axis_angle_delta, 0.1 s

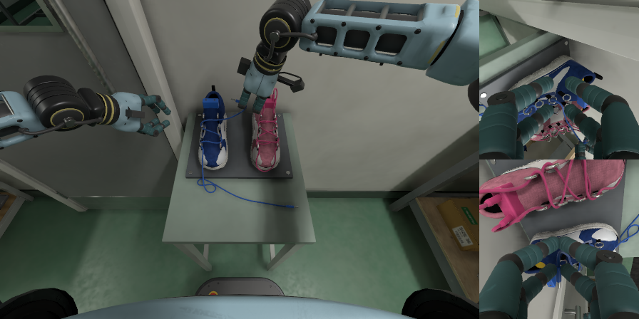R 557 -24 1017, 23 22 -95, -95 25 -17, 0, tips 18 -6 130, 19 6 130, -19 9 131, -19 -10 131. L 534 211 994, 60 -40 -70, 71 -14 69, 11, tips 19 14 131, 19 -14 131, -19 -14 131, -19 14 131. Base. Head 0 55. Camera 141 1 1371, 56 0 -83, 0 -100 0

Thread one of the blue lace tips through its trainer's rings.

right position: 1.4 0.9 -3.8; rotation: 0.13 -0.92 0.37 5.6; thumb: 0.0 0.5 -0.2; index: 0.0 -0.7 -0.3; middle: 0.0 -1.0 -0.4; ring: 0.0 1.1 -0.4
left position: 0.9 -5.5 0.4; rotation: -0.90 0.31 -0.31 6.3; gripper: 1.2; thumb: 0.0 0.0 0.0; index: 0.0 0.0 0.0; middle: 0.0 0.0 0.0; ring: 0.0 0.0 0.0
base: 0.0 0.0 0.0
